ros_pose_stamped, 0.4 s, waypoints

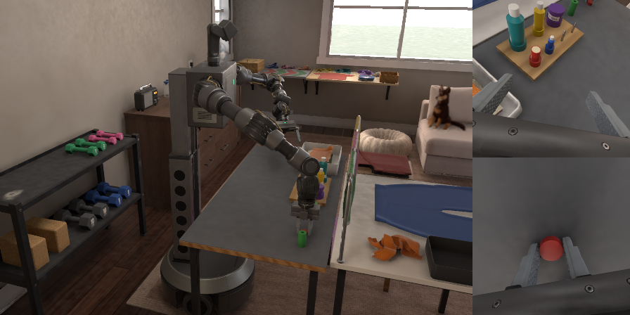R 544 -521 14, 0 0 -100, 99 -14 0, 34. L 434 113 179, 32 -71 -63, -91 -41 0, 107. Base. Camera 524 -2008 906, -16 92 -36, 98 18 1
right_pose: {position: {x: 0.5442, y: -0.5214, z: 0.0136}, orientation: {x: -0.756, y: -0.655, z: 0.000, w: 0.002}}
right_gripper: {position: 0.0337}
left_pose: {position: {x: 0.4342, y: 0.1126, z: 0.1791}, orientation: {x: 0.758, y: -0.492, z: 0.360, w: 0.232}}
left_gripper: {position: 0.1074}
base: {forward: 0.0000, left: 0.0000, turn_left: 0.000}

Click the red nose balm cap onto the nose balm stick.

right_pose: {position: {x: 0.5440, y: -0.5213, z: 0.0197}, orientation: {x: -0.756, y: -0.655, z: 0.000, w: 0.002}}
right_gripper: {position: 0.0000}
left_pose: {position: {x: 0.4342, y: 0.1127, z: 0.1791}, orientation: {x: 0.758, y: -0.492, z: 0.360, w: 0.232}}
base: {forward: 0.0001, left: 0.0000, turn_left: 0.000}
